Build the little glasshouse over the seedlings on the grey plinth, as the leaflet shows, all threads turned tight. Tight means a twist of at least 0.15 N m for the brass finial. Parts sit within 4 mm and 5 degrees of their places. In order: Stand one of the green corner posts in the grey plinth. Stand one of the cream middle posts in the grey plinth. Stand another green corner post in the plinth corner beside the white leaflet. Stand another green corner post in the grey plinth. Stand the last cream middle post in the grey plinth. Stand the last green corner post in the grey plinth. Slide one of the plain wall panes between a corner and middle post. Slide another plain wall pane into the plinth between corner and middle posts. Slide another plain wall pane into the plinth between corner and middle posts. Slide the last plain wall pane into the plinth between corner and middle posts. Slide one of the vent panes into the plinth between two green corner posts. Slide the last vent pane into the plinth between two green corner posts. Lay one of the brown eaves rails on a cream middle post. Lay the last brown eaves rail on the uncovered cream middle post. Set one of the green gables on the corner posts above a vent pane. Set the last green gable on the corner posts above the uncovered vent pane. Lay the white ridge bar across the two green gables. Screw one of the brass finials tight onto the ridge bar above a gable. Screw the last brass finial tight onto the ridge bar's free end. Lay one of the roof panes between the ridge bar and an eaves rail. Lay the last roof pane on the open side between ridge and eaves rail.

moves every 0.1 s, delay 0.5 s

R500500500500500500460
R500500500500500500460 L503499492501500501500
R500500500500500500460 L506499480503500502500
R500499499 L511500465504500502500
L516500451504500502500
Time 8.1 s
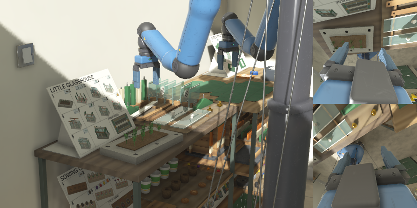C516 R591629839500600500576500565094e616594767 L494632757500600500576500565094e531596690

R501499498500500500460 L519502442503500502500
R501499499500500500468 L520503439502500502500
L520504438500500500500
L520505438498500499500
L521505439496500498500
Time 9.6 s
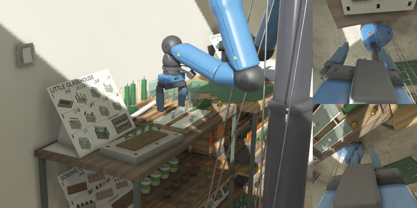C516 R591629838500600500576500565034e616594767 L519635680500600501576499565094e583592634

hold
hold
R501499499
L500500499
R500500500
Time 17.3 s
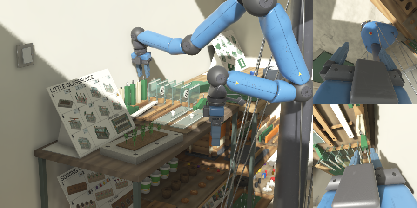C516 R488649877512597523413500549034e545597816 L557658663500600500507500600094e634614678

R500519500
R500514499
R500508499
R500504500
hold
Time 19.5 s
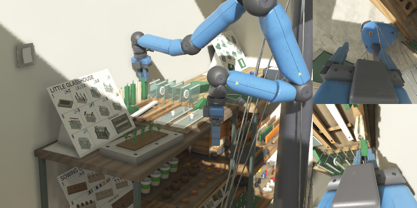C516 R488653877512597523413500549020e545597817 L557658663500600500507500600094e634614678

hold
R507494490500505500500
R514489478500512500500
R521489464501521502500
R525491453502529504500
R522495451504532511500
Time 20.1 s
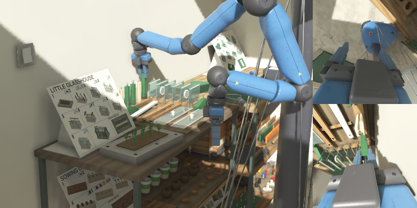C516 R488650877513597523413500549020e545597817 L557658663500600500507500600094e634614678

R518497455506532517500
R515498459504532519500
R512498460501533519500
R509499461497534518500
R508500462493534517500
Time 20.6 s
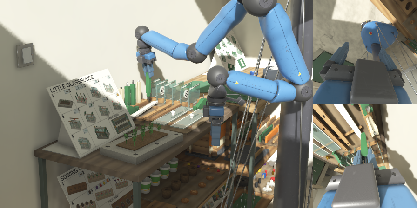C516 R496645863515597520431496572020e552607808 L557658663500600500507500600094e634614678

R507499463490533516500
R506499463487533515500
R505499464485533512500
R504500465483533510500
R503500464482533508500
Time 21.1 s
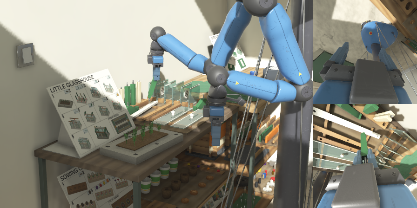C516 R504644840495597522491478597020e571620792 L557658663500600500507500600094e634614678

R502499463481533506500
R502499463480533504500
R502500462480533501500
R501499460480532498500
R499499458480532496500
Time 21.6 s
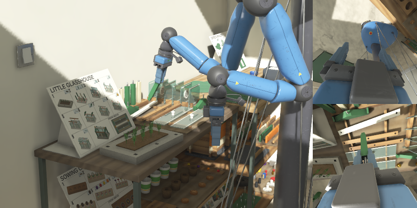C516 R507644820479598507553506584020e583624785 L557658663500600500507500600094e634614678

R497500456482533493500
R495501453483533490500
R490502450486533488500
R484504449489532486500
R477507454494528486500
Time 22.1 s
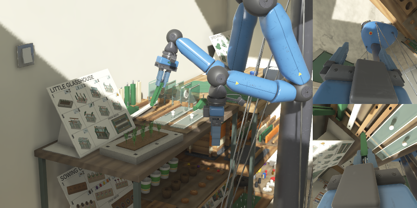C516 R508643799473595487591530530020e590625780 L557658663500600500507500600094e634614678

R475511463498522487500
R482515478499514492500
R491516492499506498500
R497510500500502500500
R500503501
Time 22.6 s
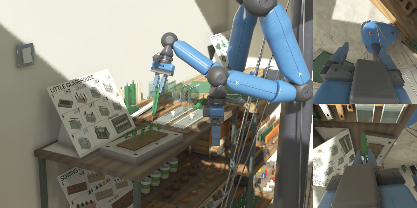C516 R504644773479595476592511463020e587625778 L557658663500600500507500600094e634614678

hold
hold
hold
R499502499500500501500
R498503499
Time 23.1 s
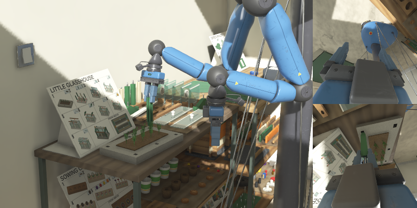C516 R496651762487597478582498443020e579623777 L557658663500600500507500600094e634614678

R499504500
R499505500
R500506500
R500505500
R500505500
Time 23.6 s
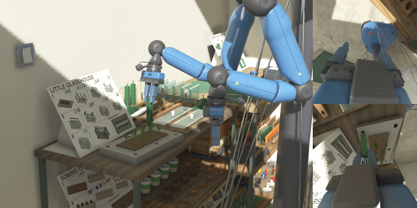C516 R496652762486596478582499443020e579624777 L557658663500600500507500600094e634614678

R500505500
R500505500
R500505500
R500506499
R500506499
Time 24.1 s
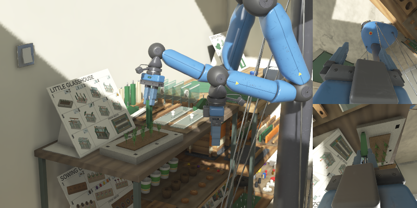C516 R496655762486597478582499443020e580624777 L557658663500600500507500600094e634614678

R500505499
R500504500
R500503500
hold
hold
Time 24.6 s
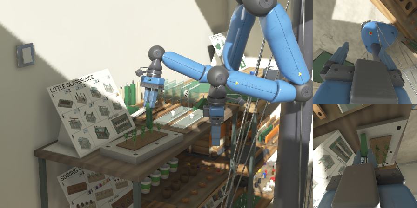C516 R496658762486597478582499443020e581624777 L557658663500600500507500600094e634614678

R500500500
hold
hold
hold
hold
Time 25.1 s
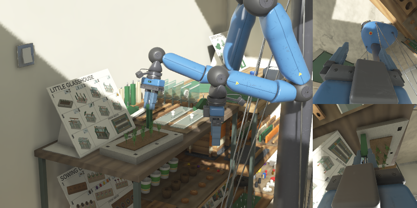C516 R496659762485596478582499443020e581624777 L557658663500600500507500600094e634614678

hold
hold
hold
R500500500500500500513
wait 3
R500497500
R500487500
R499477500500500501500
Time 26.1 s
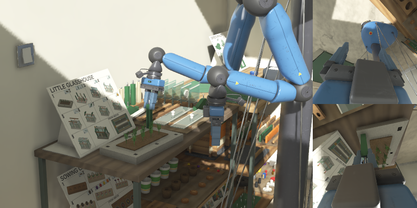C516 R496659762485596478582499443020e581624777 L557658663500600500507500600094e634614678

R498469505501497503500
R497466514502494505500
R494470531504490509500
R491478547507485511500
R491487556512479509500
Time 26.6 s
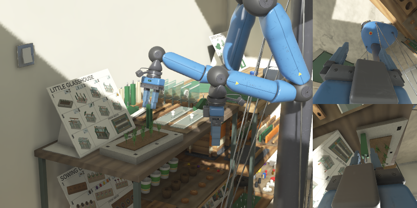C516 R496657762485596478582499443033e581624777 L557658663500600500507500600094e634614678

R490493560516476507500
R491497561519473504500
R492499560520471501500
R492499558520471497500
R493500557519470494500
